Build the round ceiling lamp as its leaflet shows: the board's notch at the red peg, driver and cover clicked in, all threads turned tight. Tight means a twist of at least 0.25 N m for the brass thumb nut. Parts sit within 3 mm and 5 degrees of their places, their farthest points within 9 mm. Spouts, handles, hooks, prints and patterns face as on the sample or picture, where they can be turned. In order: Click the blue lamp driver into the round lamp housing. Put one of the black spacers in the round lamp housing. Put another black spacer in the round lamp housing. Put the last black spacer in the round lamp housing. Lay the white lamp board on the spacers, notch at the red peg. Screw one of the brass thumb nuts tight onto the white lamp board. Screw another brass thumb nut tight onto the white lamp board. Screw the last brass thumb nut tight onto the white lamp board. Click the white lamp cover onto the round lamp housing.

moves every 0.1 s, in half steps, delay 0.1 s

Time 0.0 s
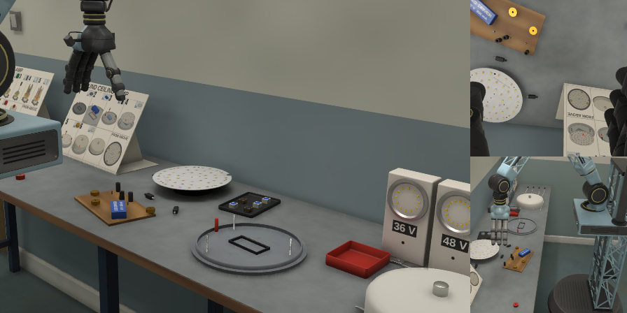C516 R407571666500600500420500560152t500408676i530590678m500590678r470590678e412429575

hold
R500498500
Re499504496
Re498510490
Re497514486
Re494518485
R500498500e494522483
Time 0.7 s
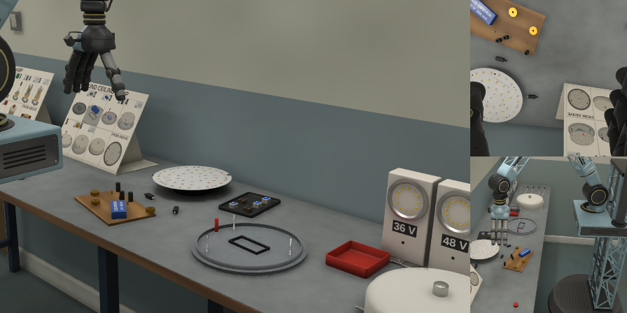C516 R407571666500600500420500560152t500408676i530590678m500590678r470590678e412431573

Re493524481
Re493526481
Re493528481
Re493530481
Re493530481
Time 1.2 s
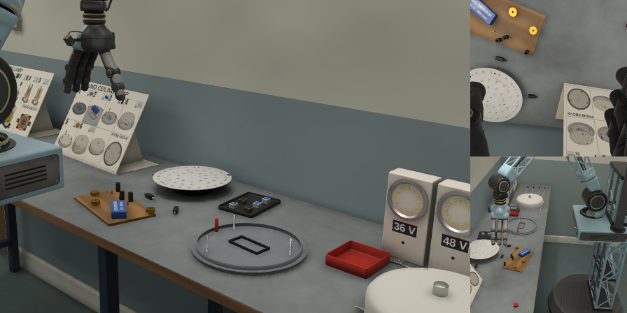C516 R407570666500600500420500560152t500408676i530590678m500590678r470590678e410438569

Re493530481
R500500498e494528485
Re495524489
R500500500e496518491
R500502500e497514495
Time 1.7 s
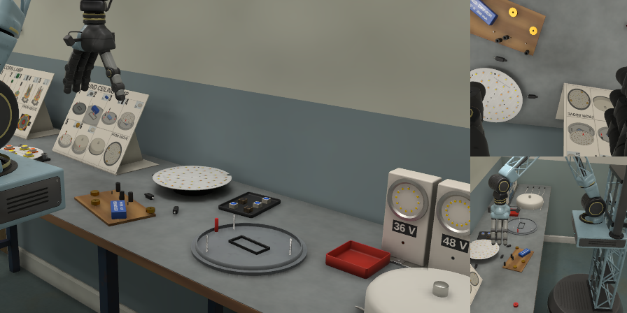C516 R407570666500600500420500560152t500408676i530590678m500590678r470590678e408445564

Re500508498
hold
hold
hold
Ri500502499r500502499
Ri500509496r500509496
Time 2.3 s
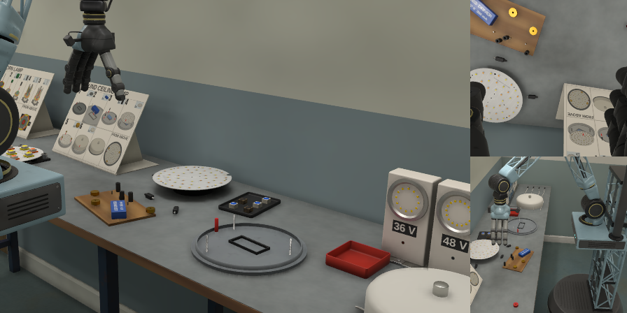C516 R407571666500600500420500560152t500408676i530590678m500590678r470590678e408447563

Ri500517491r500517491
Ri500522488r500522488
Ri500519488r500519488
Ri500516489r500516489
Ri500512490r500512490
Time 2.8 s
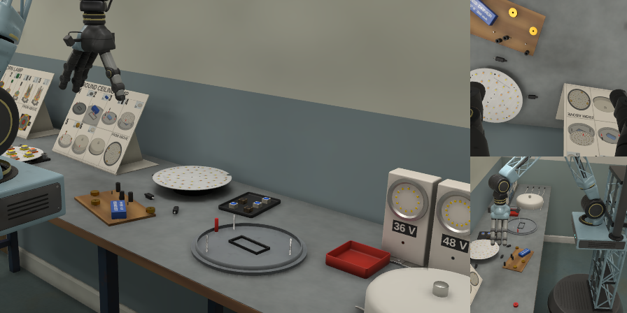C516 R407571666500600500420500560152t500407676i530615665m500590678r470615665e408447563

hold
hold
R504482493t500503500m500498500
R509466479500498500500t500506500m500494500
R524468447500492500500t500509500m500491500
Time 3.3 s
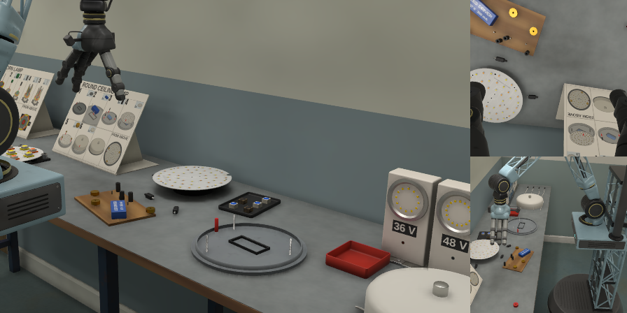C516 R407570665500600500420500560152t500408676i530624657m500590678r470624657e408446562

R537484419500486500500t500510500m500490500
R547496400500480502500t500510499m500490499
R549500393500476502500t500508499m500490499
R548508393500474500500t500507500m500490500
R545520400498474500500t500506500m500490500
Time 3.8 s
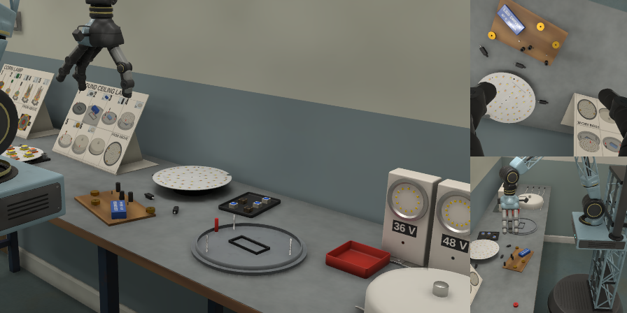C516 R417565644499600501412499548128t500423676i530625656m500573678r470625656e403439543

R539542416498474500500t500507500m500489500
R532564436498476500500t500507500m500489500
R520578456498476500500t500508500m500489500
R514584472500474502500t500508499m500489500
R511584479500474502500t500509500m500489500
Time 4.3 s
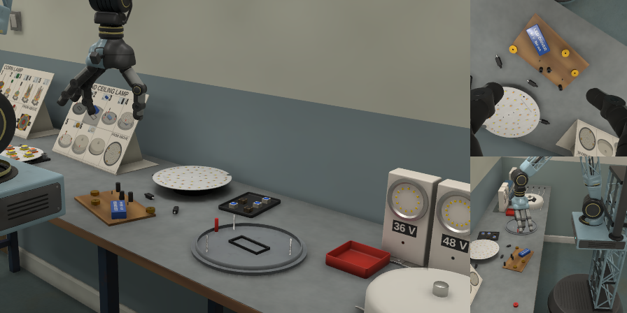C516 R426578624498600500403498526102t500432676i530625656m500557678r470625656e402437536

R510584481500474500500t500509500m500488500
R510586481500474500500t500509500m500488500
R510586481500476500500t500509500m500490500
R510584481500476500500t500509500m500495500
R508584482500474502500t500509500m500497500
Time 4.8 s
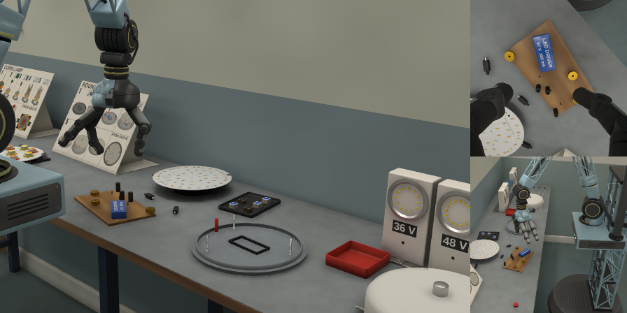C516 R428601618497600499400497501073t500444676i530625656m500540678r470625656e415442547

R508584482500474502500t500510500m500498500
R508580482502478500500t500511500
R505562486502482500500t500503499i500499501m500494499r500499501
R503542489500488500500t500511498i500497503m500480495r500497503
R505522495t500502500i500501500m500501500r500501500
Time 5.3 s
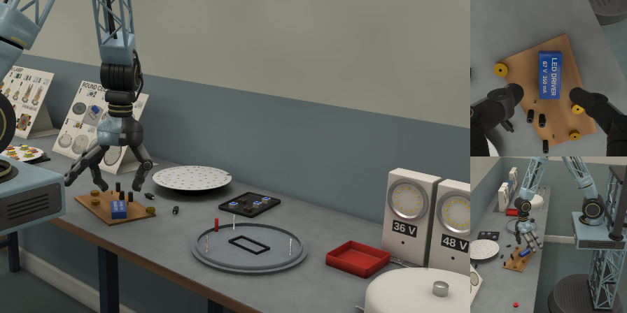C516 R430622614496600499402496480056t500457676i530624657m500536678r470624657e428451559

Rt500503500i500501500m500502501r500501500
Ri500501499m500511503r500501499
R500498498500500500500m500505501
Ri500501499m500504500r500501499
R498502500i500504496r500504496
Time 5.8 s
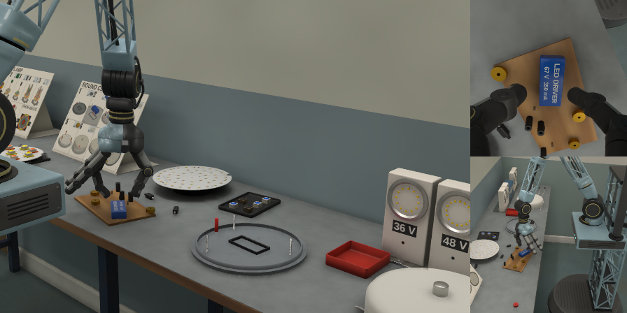C516 R431625613496600499403496478051t500461675i530622659m500535678r470622659e430453561

R495510497
R493518496500498500500i500504497r500504497
R495522495
R498522499i500502498r500502498
R500520500
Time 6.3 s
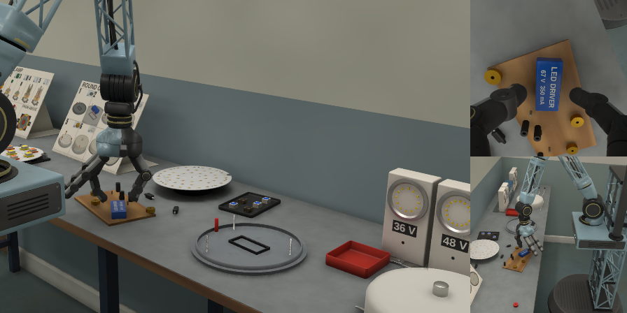C516 R430629612496600499403495477053t500461675i530624657m500537678r470624657e430454563

R500518500
R500512500
hold
hold
hold
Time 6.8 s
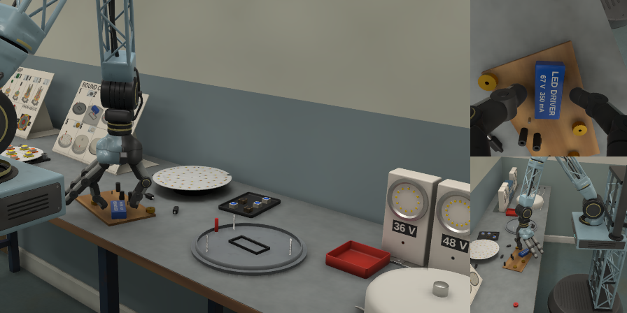C516 R430632612496600499403495477053t500461675i530625656m500537678r470625656e431457567

Rt500503500m500497500
Rt500504500m500495500
Rt500504500
Rt500504500m500495500
Rt500504500m500496500
Rt500504500m500496500
Rt500504500m500496500
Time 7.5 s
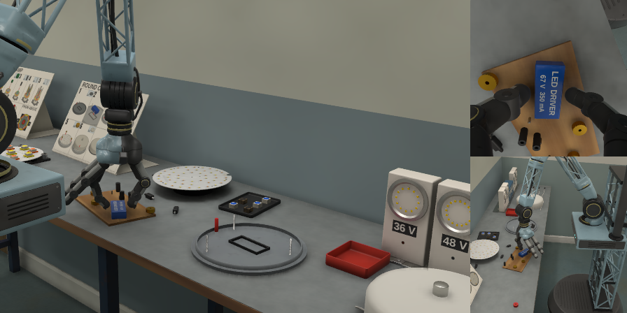C516 R430632612496600499403495477040t500466675i530625656m500530678r470625656e431457567

Rt500504500m500496500
Rt500504500m500496500
Rt500504500m500496500
Rt500504500m500496500
Rt500504500m500499500
Rt500504499i500498501m500493498r500498501
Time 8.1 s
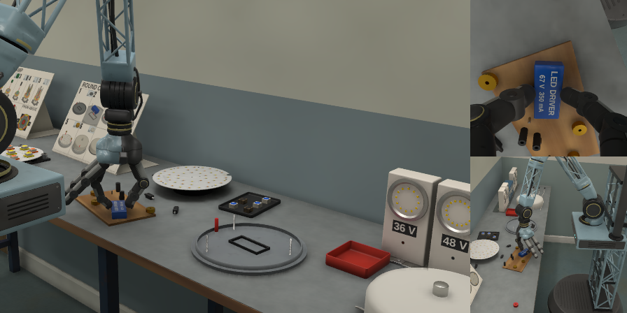C516 R430632612496600499403495477029t500473676i530625657m500525678r470625657e431457567

Ri500496504r500496504
R500488498t500504499i500495504m500492498r500495504
R501466498i500495504r500495504
R513450493500504500500t500504499i500498502m500495499r500498502
R532448482500512500500t500504499m500495499
R554458468500528500500t500499501i500509492m500503502r500509492
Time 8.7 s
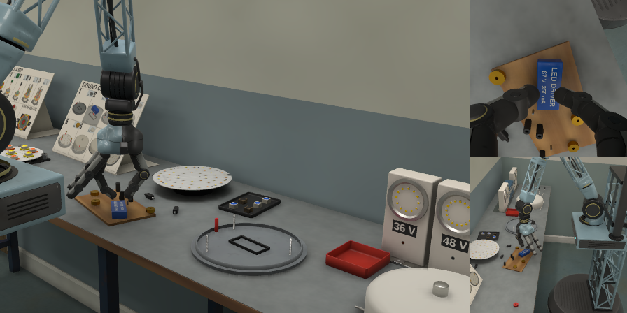C516 R431625611496600499402496479016t500477675i530617664m500516676r470617664e430453561

R568476460500546502500t500501501m500501502
R549492471500536502500t500502502m500499502
R520500489500514500500t500503501m500496501
Rt500504500m500495500
Rt500505500m500494500
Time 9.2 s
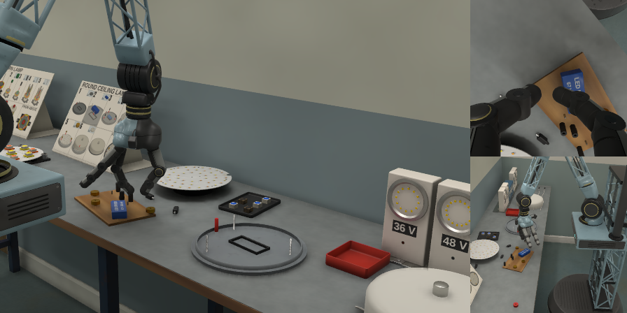C516 R442620605495600501400495503011t500480676i530620661m500514678r470620661e431449551

Rt500505500m500494500
Rt500505500m500495500
R500494500t500499500i500505496m500506500r500505496
R500478500t500495500m500511500
R489468507500498500500t500491500m500514500
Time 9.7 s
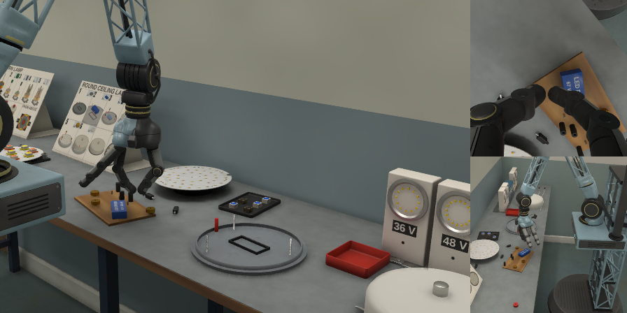C516 R442619605495600500400495503005t500483676i530623659m500511678r470623659e430449550

R463476524500490500500t500489500m500513500
R444496539500480500500t500488500m500512500
R445528536500476500500t500488500m500512500
R461548526500474500500t500488500m500511500
R477546516500476500500
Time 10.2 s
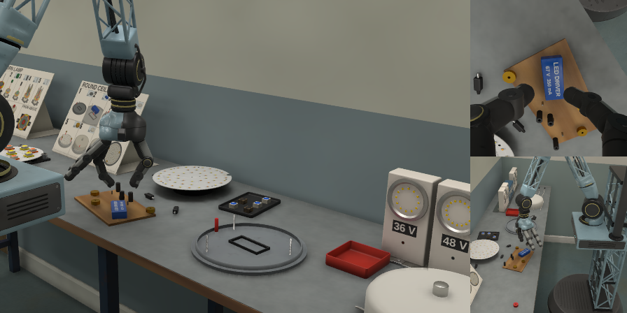C516 R432619612496600500401496488040t500468676i530625657m500531678r470625657e427448553

R488530509500480500500
R495514503
hold
hold
R502516500500498500500
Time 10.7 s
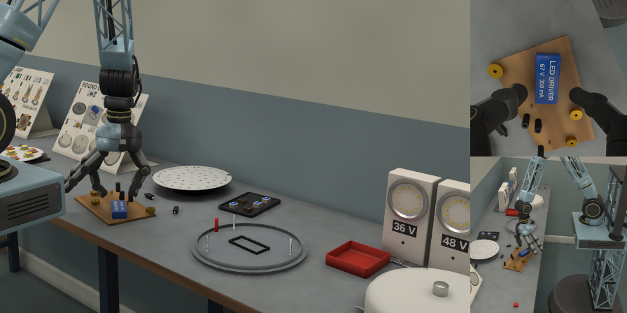C516 R429625613496600499403496477052t500461676i530625657m500536678r470625657e429453560

R502532500
R502536501
R500530500
R500526498
R500522500
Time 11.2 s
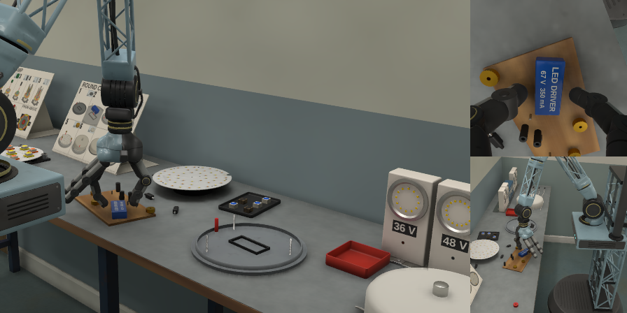C516 R430632613496600499403495476052t500461676i530625657m500536678r470625657e432457566

R500514500
hold
hold
hold
Rt500504500m500496500
Rt500505500m500494500
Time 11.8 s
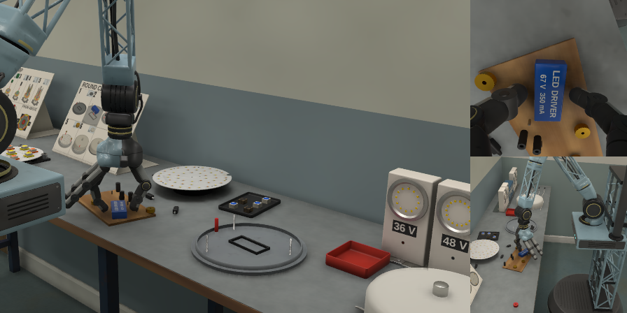C516 R430635613496600499403496476052t500461676i530625657m500536678r470625657e433459569

Rt500505500
Rt500506500m500494500
Rt500506500m500495500
Rt500505500m500494500
Rt500505500m500494500
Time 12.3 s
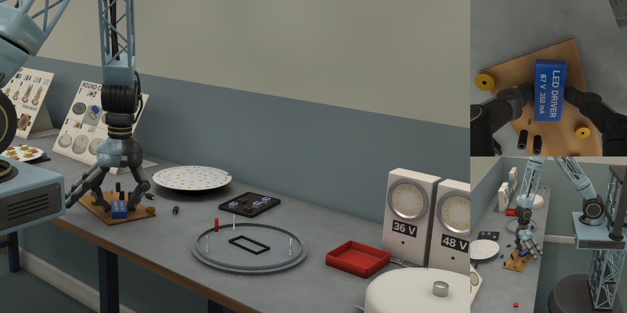C516 R430635613496600499403496476037t500468676i530625657m500529678r470625657e433459569

Rt500505498i500499501m500492497r500499501
Rt500516495i500495504m500476491r500495504
Rt500526490i500493506m500462482r500493506
R500488500t500528488i500493506m500459479r500493506
R502466500t500529488i500492506m500458479r500492506
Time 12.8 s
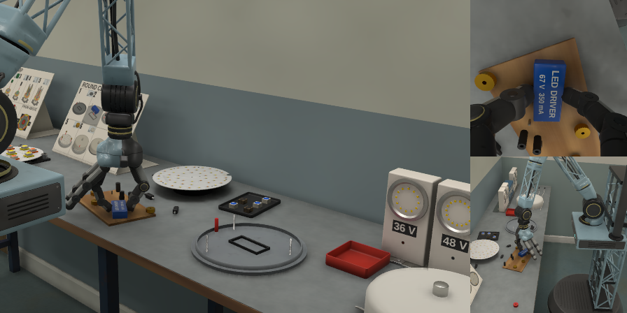C516 R430634613496600499403496476030t500472675i530619662m500525678r470619662e432458569

R513448493500504500500i500492506r500492506
R532446480500510500500i500492506r500492506
R554458468500526500500i500492505r500492505
R570476460500548500500i500492505r500492505
R581488453500564502500
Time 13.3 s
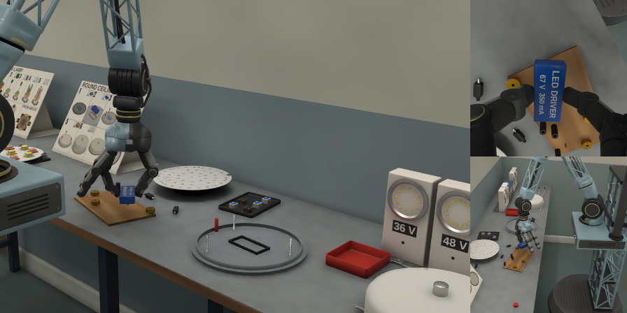C516 R440623608496600500400496496030t500472675i530606671m500526678r470606671e432451554

R584494450500572502500i500494503r500494503
R584496450500574500500
R583496452498572499500i500495502r500495502
R583498452498572499500i500495502r500495502
R584498450500574500500i500495502r500495502
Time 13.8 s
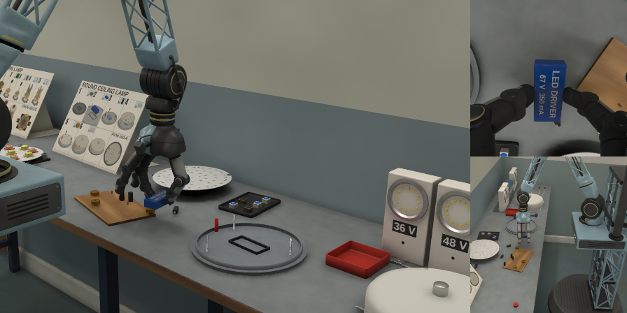C516 R460622596496600502416496554030t500472675i530599674m500526678r470599674e435450547

R582500451500574500500
R581500453500572498500e510504498
R580502455500572498500e509506502
R577502454500574498500e513508503
R575502454500574500500e517510504
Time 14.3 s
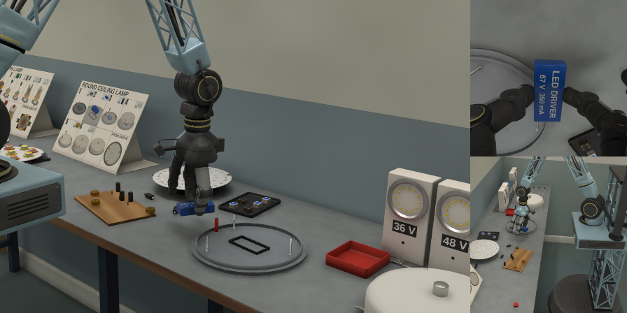C516 R482622583499600504470495595030t500472675i530595676m500526678r470595676e439451544

R572504457500572500500
R570506460500572498500
R568506460500572498500
R565506463500572500500
R560506467500570500500
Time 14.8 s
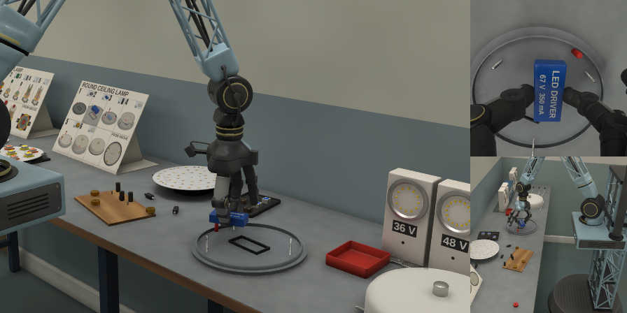C516 R502623572501600504538495592030t500472675i530595676m500525678r470595676e444454546

R549506471500558498500
R536504481500542498500
R522502488500524500500
hold
hold
